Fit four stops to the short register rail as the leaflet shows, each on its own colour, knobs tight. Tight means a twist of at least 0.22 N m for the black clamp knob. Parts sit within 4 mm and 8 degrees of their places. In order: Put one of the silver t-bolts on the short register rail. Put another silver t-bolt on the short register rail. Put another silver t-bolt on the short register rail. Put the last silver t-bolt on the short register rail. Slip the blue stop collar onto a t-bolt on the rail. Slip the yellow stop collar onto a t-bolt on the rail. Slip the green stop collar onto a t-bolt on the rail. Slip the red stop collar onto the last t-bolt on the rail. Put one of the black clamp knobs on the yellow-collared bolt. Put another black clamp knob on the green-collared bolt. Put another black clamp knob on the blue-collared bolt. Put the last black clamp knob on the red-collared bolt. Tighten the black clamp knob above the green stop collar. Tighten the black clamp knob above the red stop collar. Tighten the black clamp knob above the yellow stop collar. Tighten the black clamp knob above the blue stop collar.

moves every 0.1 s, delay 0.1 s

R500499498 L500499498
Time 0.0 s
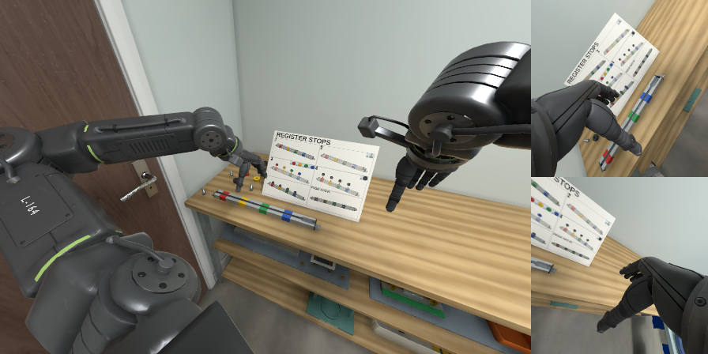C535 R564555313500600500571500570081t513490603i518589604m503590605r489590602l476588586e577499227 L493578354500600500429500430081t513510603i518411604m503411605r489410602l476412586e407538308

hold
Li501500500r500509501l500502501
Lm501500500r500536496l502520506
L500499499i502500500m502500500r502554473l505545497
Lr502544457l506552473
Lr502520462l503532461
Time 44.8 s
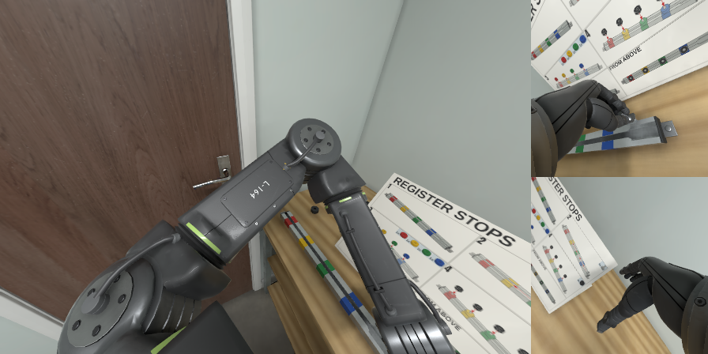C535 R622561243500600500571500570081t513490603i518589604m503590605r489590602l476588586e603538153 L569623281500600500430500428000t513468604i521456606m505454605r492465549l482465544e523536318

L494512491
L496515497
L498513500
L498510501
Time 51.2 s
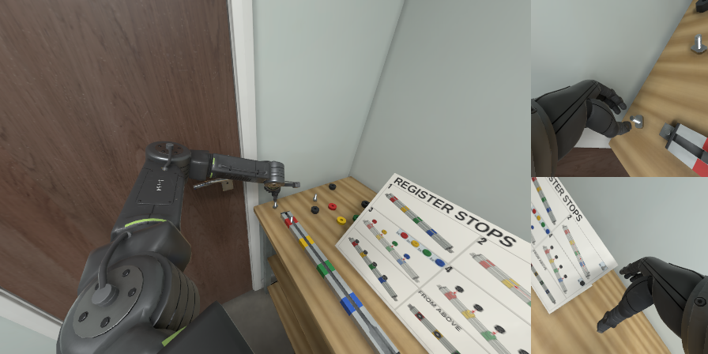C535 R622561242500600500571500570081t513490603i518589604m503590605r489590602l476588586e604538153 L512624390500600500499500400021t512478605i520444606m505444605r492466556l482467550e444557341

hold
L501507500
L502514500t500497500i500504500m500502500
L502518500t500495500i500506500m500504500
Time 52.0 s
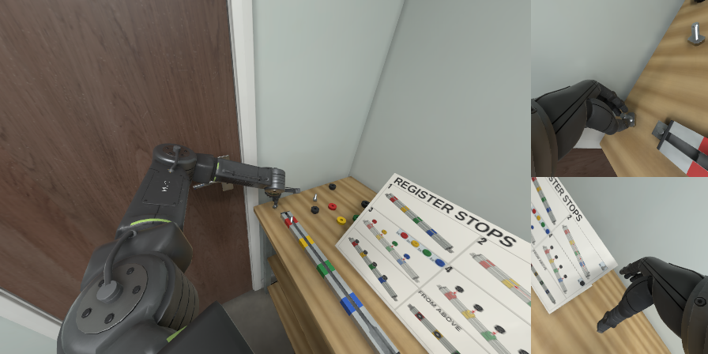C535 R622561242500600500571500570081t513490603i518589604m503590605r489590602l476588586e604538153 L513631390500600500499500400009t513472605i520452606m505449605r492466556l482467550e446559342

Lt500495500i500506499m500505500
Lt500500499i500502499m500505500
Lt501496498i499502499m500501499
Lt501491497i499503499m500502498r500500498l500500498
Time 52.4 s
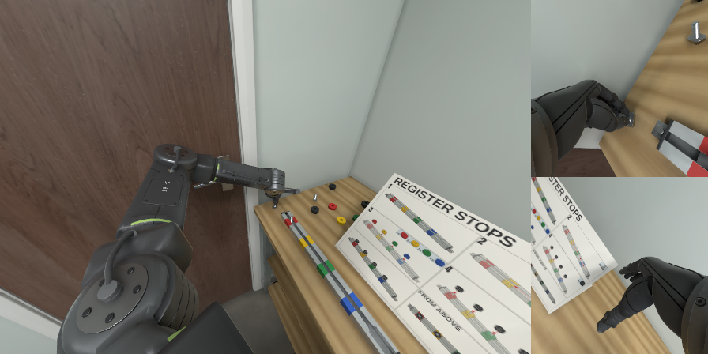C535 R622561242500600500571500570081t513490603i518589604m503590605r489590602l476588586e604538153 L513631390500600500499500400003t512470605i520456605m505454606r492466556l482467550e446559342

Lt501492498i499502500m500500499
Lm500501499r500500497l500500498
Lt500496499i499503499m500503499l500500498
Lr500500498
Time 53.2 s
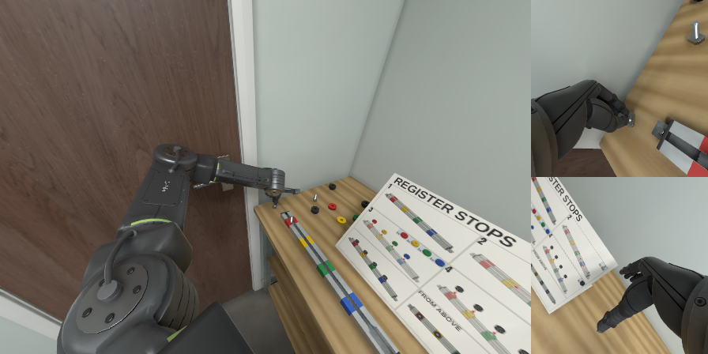C535 R622561242500600500571500570081t513490603i518589604m503590605r489590602l476588586e604538153 L513631390500600500498500400002t512469605i520456606m505452605r492466551l482467546e446559342

L501464495500521499500t501493498r500499499l500500499
L507461486500528500500i500503499
L514466473500531500500
L522476460500532500500t500493498i499504499r500500499l500499499e488493494
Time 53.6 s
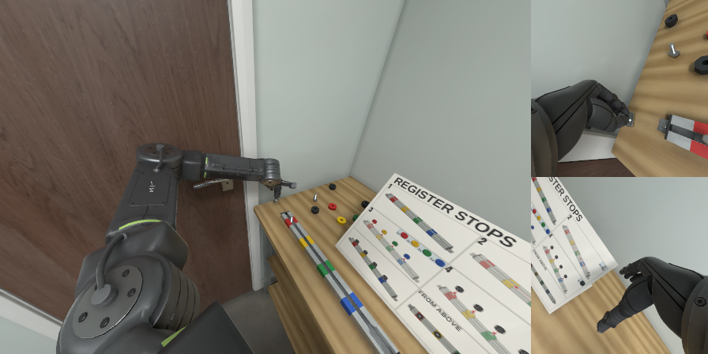C535 R622561242500600500571500570081t513490603i518589604m503590605r489590602l476588586e604538153 L515619386500600500469500405001t513468604i520457606m506453605r492465550l482466545e438557339

L528487450500531500500m499505498
L531495444500530500500
L532499441500529500500r500499499
L532500440499529500500
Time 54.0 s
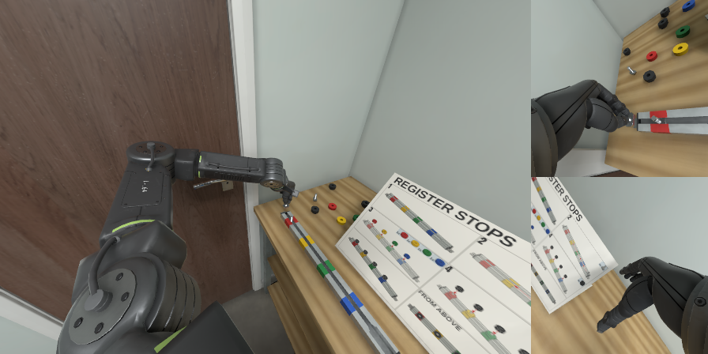C535 R622561243500600500571500570081t513490603i518589604m503590605r489590602l476588586e604537153 L525615369500600501438500422000t512468604i520457606m505453605r492465549l481465544e437555339

L532500440499529500500
L533500440499529500500e521494508
L533500441499529500500e523493509
L533500441499529500500e529493509
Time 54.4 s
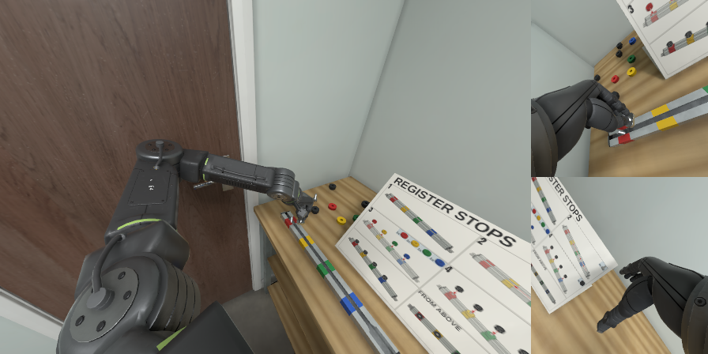C535 R622562243500600500571500570081t513490603i518589604m503590605r489590602l476588586e604538153 L536616349499600501416500446000t512468604i520457606m505453605r492464548l481465544e443555341

L532501440499529500500e532493509
L532501440499529500500e535493509
L532499440499529499500e541492507
L532500441499529499500
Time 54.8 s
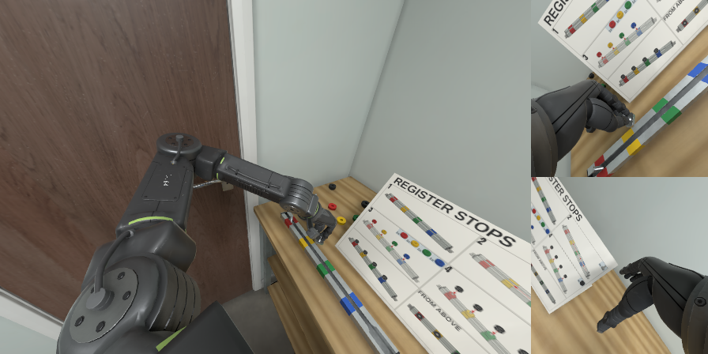C535 R622561243500600500571500570081t513490603i518589604m503590605r489590602l476588586e604538153 L547616330500600501403500478000t512468604i520458606m505453605r492464548l481465544e454552344

L532500440499529500500
L532500440499529500500
L533500440499529500500e556492499
L532500441499529500500e558492495
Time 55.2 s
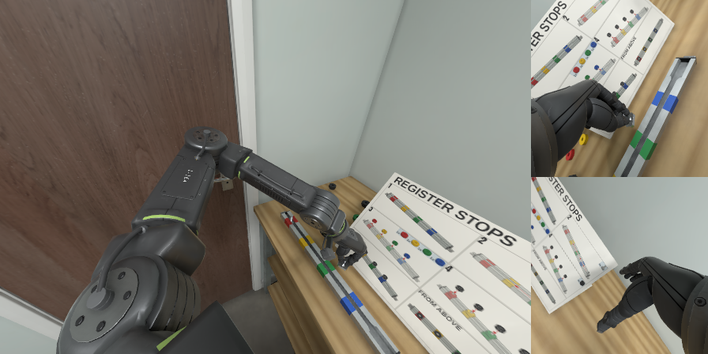C535 R622561242500600500571500570081t513490603i518589604m503590605r489590602l476588586e604537153 L558615310500600500401500511000t512468604i520458606m505453605r492464548l481465544e471549345

L532500441499529500500e560493491
L530503444499527499500e556498489
L527507449499524499500e552502487
L521513460500519499500
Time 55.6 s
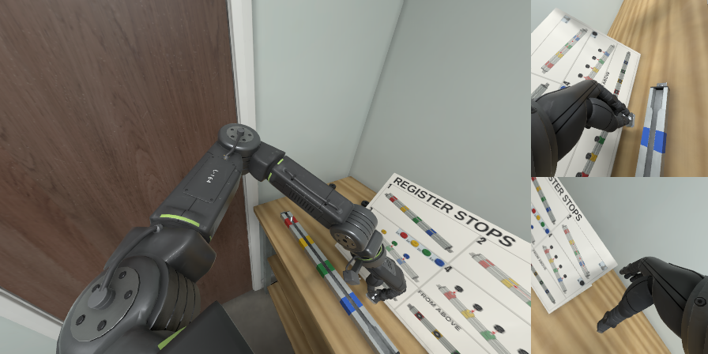C535 R622561242500600500571500570081t513490603i518589604m503590605r489590602l476588586e604538153 L569616292500600500409500542000t512468604i520458606m505453605r492464548l481465544e490548342

L513518474500512500500
L506518487
L501514495
L499508499t500495498i500501499m500504498
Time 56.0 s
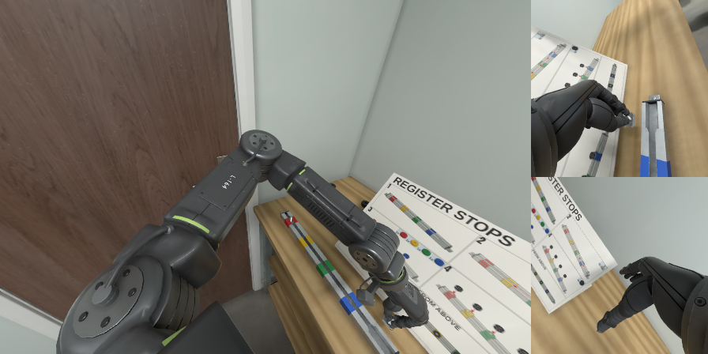C535 R622561242500600500571500570081t513490603i518589604m503590605r489590602l476588586e603538153 L572622285499600500414499552000t512468604i520458606m505453605r492464548l481465544e497551340

Lr500501501
Ll501501501
Lt500495499
hold
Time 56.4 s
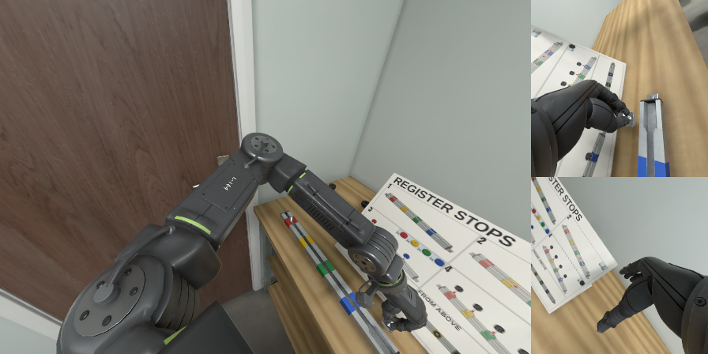C535 R622561242500600500571500570081t513490603i518589604m503590605r489590602l476588586e604538153 L572623285500600500414499552001t512468604i520457605m505453605r492465549l482466545e498551340

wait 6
L498500500
hold
hold
hold
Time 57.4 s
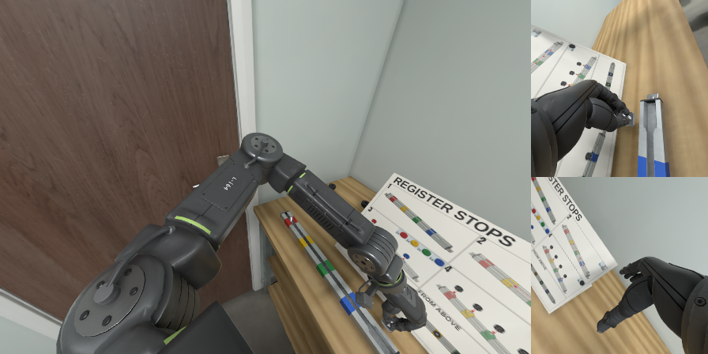C535 R622561242500600500571500570081t513490603i518589604m503590605r489590602l476588586e604538153 L572623285500600500414499551001t512468605i520457605m505453605r492465549l482466545e497552340

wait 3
L495499495500502500500
L491499490
L487499483500504499500
L485500480500504499500
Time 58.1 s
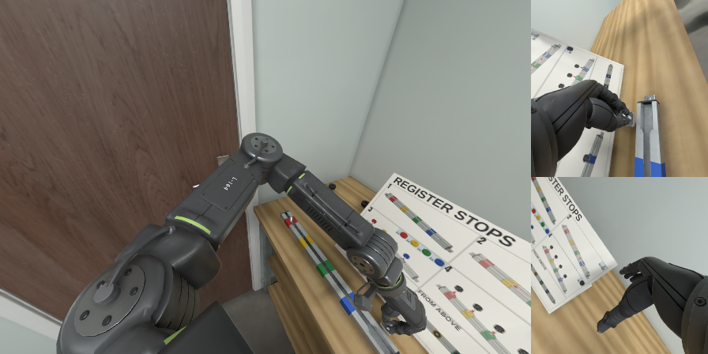C535 R622561242500600500571500570081t513490603i518589604m503590605r489590602l476588586e604538153 L570623282500600500415500553001t512468605i520457605m505453605r492465549l482466545e497552340

L487503483
L490508488500502500500
L494512494
L497514497
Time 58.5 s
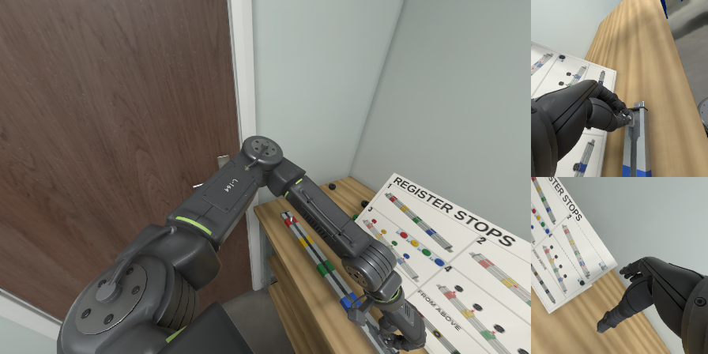C535 R622561242500600500571500570081t513490603i518589604m503590605r489590602l476588586e604538153 L567625278500600500417500556001t512468605i520457605m505453605r492465549l482466545e498554340

L498513500
L498510501
L497506504e498500501
L496503507
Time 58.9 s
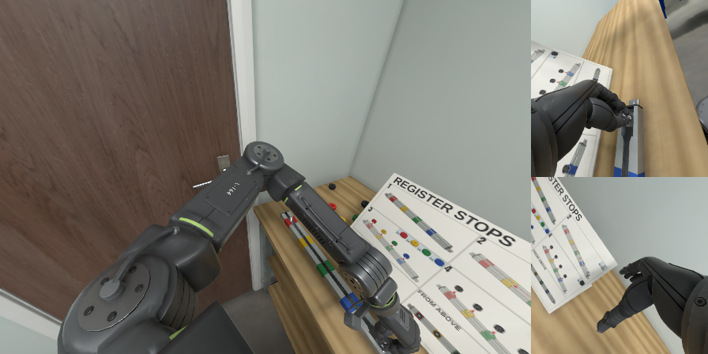C535 R622561242500600500571500570081t513490603i518589604m503590605r489590602l476588586e604538153 L567629278500600500417500556001t512468605i520457605m505453605r492465549l482466545e498557340

L494501511
L492501515
L490501520t500494498
L487500525t500493498m500505498
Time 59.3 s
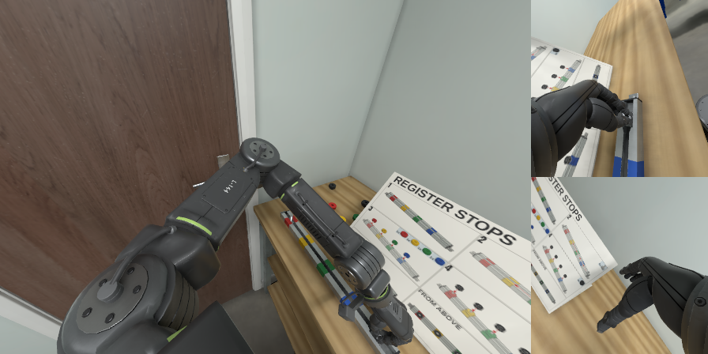C535 R622561243500600500571500570081t513490603i518589604m503590605r489590602l476588586e604537153 L565628282500600500417500556001t512468605i520457605m505453605r492465549l482466545e496555341

L483500535l500499499
L479500544r499499499
L476500550i499502499e460490508
L475500552
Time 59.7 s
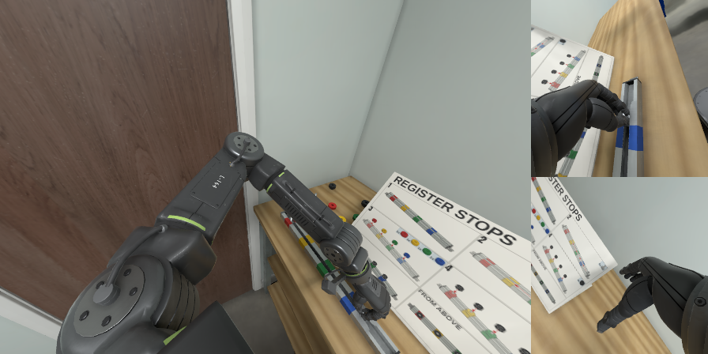C535 R622561243500600500571500570081t513490603i518589604m503590605r489590602l476588586e604537153 L559629296500600500417500556000t513468605i520457605m505453605r491464549l482465544e483552344

L475500553
L475500553
L475500553
L475500552
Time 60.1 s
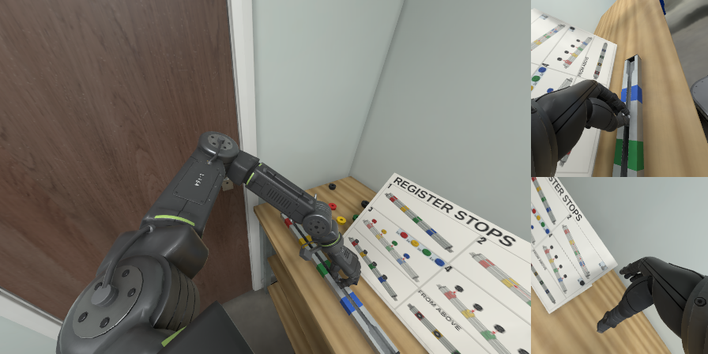C535 R622561243500600500571500570081t513490603i518589604m503590605r489590602l476588586e604538153 L552629311500600500417500556000t513468605i520457605m505453605r491464549l482465544e471553345

L475500552
L475500552e472509497
L475500553e477507497
L477500551e481505497
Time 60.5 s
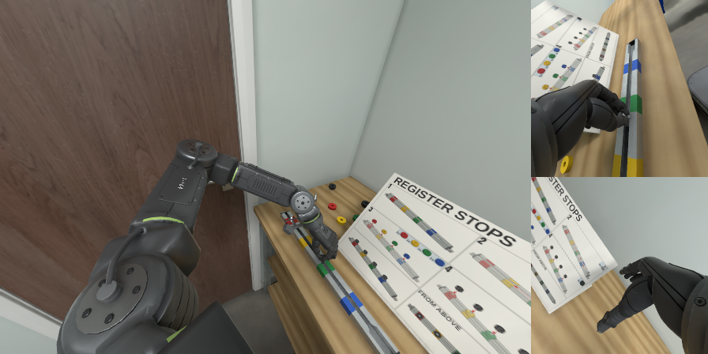C535 R622561243500600500571500570081t513490603i518589604m503590605r489590602l476588586e604538153 L543629331500600500417500556000t513468605i520457605m505453605r491464549l482465544e456558345

L481500540
L486500527
L492500515
L496500508t500496498i500501500m500504498
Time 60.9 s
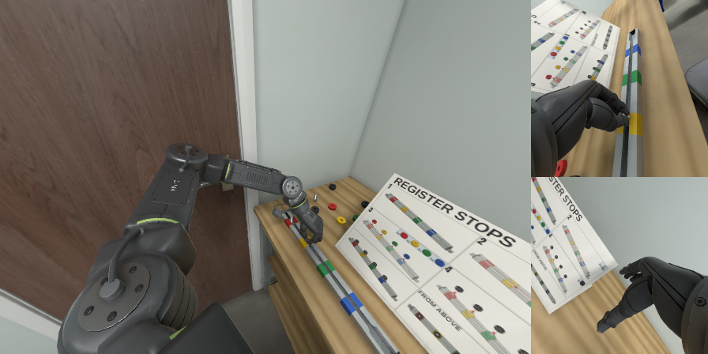C535 R622561242500600500571500570081t513490603i518589604m503590605r489590602l476588586e604538153 L538629343501600500417500556000t513468605i520457605m505453605r491464549l482465544e452559344

Lr500501501
Ll500501501
hold
hold
L499498500t500497499m500502499
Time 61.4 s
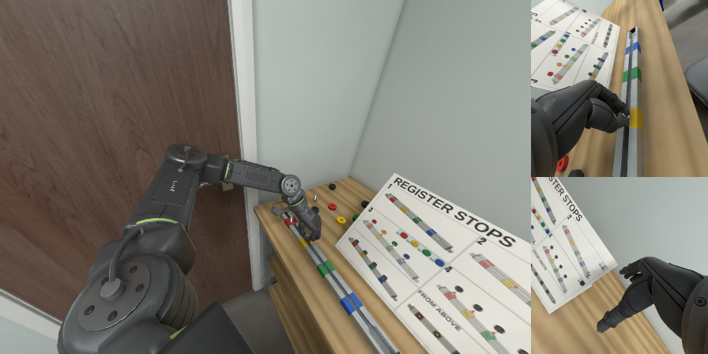C535 R622561242500600500571500570081t513490603i518589604m503590605r489590602l476588586e604538153 L537629344500600500417500556001t513468604i520457605m505453605r491465550l482466545e452559344

L499496500t500499500i500499500m500500501l500499499
L499490499500495500500t500501500m500499500
L500482499500489500500
L501471501500480500500t500501500i500499500m500500499
